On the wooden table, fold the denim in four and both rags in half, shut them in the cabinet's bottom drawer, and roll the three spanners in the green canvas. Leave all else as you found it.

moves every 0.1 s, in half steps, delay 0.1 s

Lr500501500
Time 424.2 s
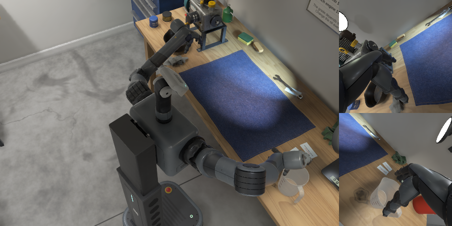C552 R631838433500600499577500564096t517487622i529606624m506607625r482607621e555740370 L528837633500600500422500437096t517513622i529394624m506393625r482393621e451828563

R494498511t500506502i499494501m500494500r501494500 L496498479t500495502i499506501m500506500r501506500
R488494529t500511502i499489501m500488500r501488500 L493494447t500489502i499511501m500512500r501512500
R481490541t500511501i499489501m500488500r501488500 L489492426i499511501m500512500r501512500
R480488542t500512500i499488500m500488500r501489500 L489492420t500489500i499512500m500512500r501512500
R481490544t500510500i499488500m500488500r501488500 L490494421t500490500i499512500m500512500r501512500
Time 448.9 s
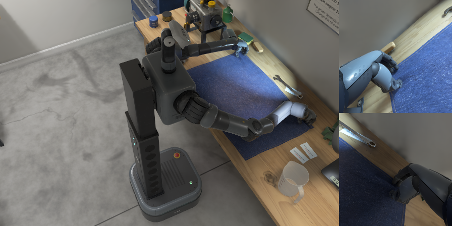C552 R682890530502600501590497544022t517531622i526569624m506570624r486566621e586821472 L612889672502600501410503456036t517478623i526425625m506425625r485425621e510835622

Ri500501500 L497512500t500510501i500498500
Rt500496501 Lt500500501i500501500m500501500r500504500
Rt499493501i500502500m500502500r500504500 Lt501491500i500505500m500503500r500506500
Rt499491502i500504501m500504501r499508500 Lt501482497i499510499m500505499
Rt499490502r499509500 L499512502t502476494i499513498m500506498
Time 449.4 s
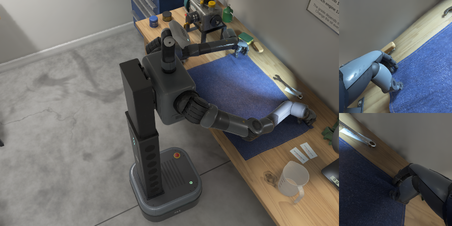C552 R682890530502600501590497544023t517530622i526569624m506569624r486565621e586821473 L612889672502600501410502456040t517481624i526424625m506425625r485427621e510835623

Rt500490502i500504501m500503501 L500510503t500504500i500499500m500500501r500497500
R502504501t500490501m500503500 L502502501m500498501
R500504500500500500500t500490500 Lt499518503i501492501
Rt500491500 L502504501t499511502i500496501
Rm500499500 Lt500508501i500499500
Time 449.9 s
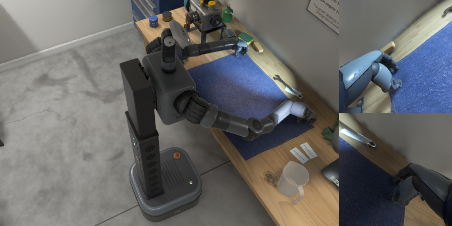C552 R682889531502600501590498544038t517520623i526574625m506575625r485574621e586821472 L612889672502600501410502456034t517477623i526426624m506427625r485426621e509835623

Ri500499500 Lt500507501i500501500
Rm500499500
Rt500504500i500497500r501494500
Rt500509499i500495499m500499499
Rt500511499i500494499m500498500
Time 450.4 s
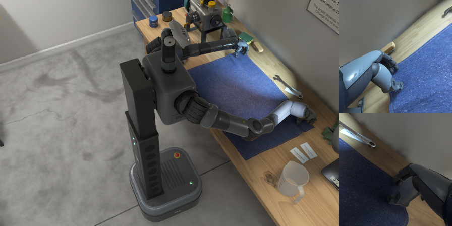C552 R682889531502600501590498544039t517517623i526573625m506574625r485573621e586821472 L613889672502600501410502456039t517482624i526426625m506427625r485426621e510835623

Rr500497500 Lt500502500
R503504500t500504500m500498500r500498500
Rm500498500r500497500 Lt500501500
Rt500499500m500498500r500497500
Rt500498500i500501500m500499500r500499500
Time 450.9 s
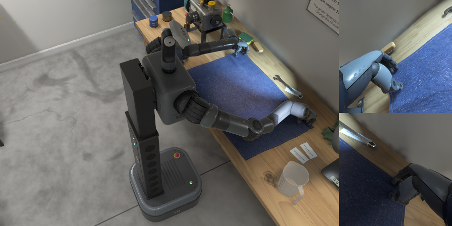C552 R682889530502600501590498544026t517527623i525567624m506571624r486567621e586821472 L612889672502600501410502456039t517482624i526426625m506427625r485426621e510835623

Rt500496500i500503500m500501500r500503500 Lt499500501
Rt499493501i501506501m500503500r499508500
Ri501506501m500504500r499509500
Rt499493501 Lt500499500
Rt500494501
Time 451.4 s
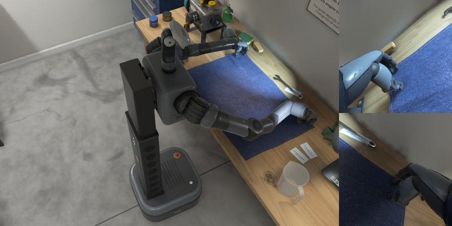C552 R682889530502600501590498544034t517523623i526573625m506573624r485573621e586821473 L612889672502600501410502456038t517481624i526426625m506427625r485426621e510835623

Rt500494501
hold
Rt500495500 Lt500499499
R500508500
Rt500501500i500498500r500496500
Rt500508499i500495499m500499500r501494500 Lt500498500
R500508500t501516497i499491498m500497499
Rt502521495i499489497m500495499
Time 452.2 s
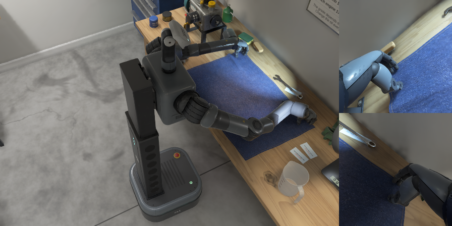C552 R682889530502600501590498544037t517520623i526572625m506574624r485572621e586821473 L612889672502600501410502456038t517481623i526426625m506427625r485426621e510835623

R502508501t502525492i499487496m500492498r500498500
Rt502517495i499491498r500497500
R500506500t499485505i501508503m500500502r500501500
R500506500t498479507 Lt500498500
R500508500t498485505i501507502m500504502r500499500
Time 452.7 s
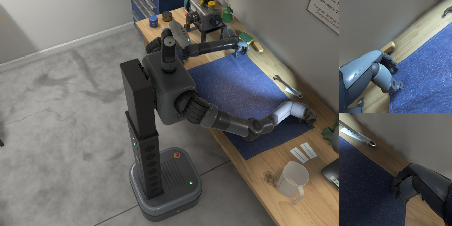C552 R683890531503600501590497544009t518538621i525561623m506567623r486568621e586821473 L612889672502600501410502456037t517480623i526426625m506427625r485426621e510835623

Rt499490502i500504501m500499501r500499500
Rt499495502m500499501r500496500
R500510500t500502500i500498500m500499500r500495500
R498510499t500509498i500494499m500498499
Rt501515495i499490497m500496498
